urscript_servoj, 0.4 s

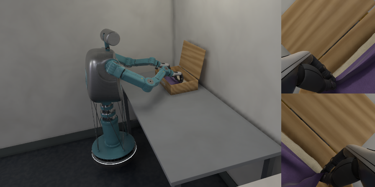R joints 65 25 -60 82 12 -59 57, 696 -145 82, 35 0 -94, 94 0 35, 0, tips 14 42 124, 22 50 125, 2 46 125. L joints 62 20 -57 83 8 -63 55, 684 106 83, 35 -1 -94, -94 3 -35, 0, tips 15 -40 126, 21 -51 126, 2 -48 125. Torso joints 260. Base. Camera -161 -1946 963, 22 87 -44, 95 -29 -8
servoj([1.1283, 0.4350, -1.0462, 1.4306, 0.2030, -1.0380, 0.9899]) # right
rq_move(255) # right
set_thumb([0.014, 0.042, 0.124]) # right
set_index([0.022, 0.050, 0.125]) # right
set_middle([0.002, 0.046, 0.125]) # right
servoj([1.0884, 0.3536, -1.0030, 1.4565, 0.1474, -1.0915, 0.9556]) # left
rq_move(255) # left
set_thumb([0.015, -0.040, 0.126]) # left
set_index([0.021, -0.051, 0.126]) # left
set_middle([0.002, -0.048, 0.125]) # left
set_torso([0.260])
set_base([0.000, 0.000, 0.0000])

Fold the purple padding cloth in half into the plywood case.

servoj([1.1076, 0.4259, -1.0495, 1.4074, 0.1517, -0.9991, 1.0124]) # right
set_thumb([0.019, 0.070, 0.110]) # right
set_index([0.020, 0.033, 0.117]) # right
set_middle([0.005, 0.037, 0.120]) # right
servoj([1.0542, 0.3496, -1.0069, 1.4399, 0.0594, -1.0273, 0.9996]) # left
set_thumb([0.019, -0.073, 0.111]) # left
set_index([0.019, -0.030, 0.116]) # left
set_middle([0.005, -0.039, 0.120]) # left
